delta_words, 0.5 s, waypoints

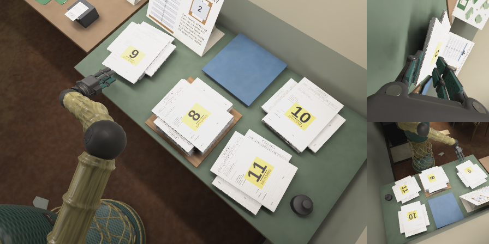R -431 1069 654, 52 42 74, 25 -91 35, 34. Base. Camera 1160, -6 93 35, 100 7 0

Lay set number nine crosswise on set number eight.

R right 36 down 31 away 44 tipaway 0
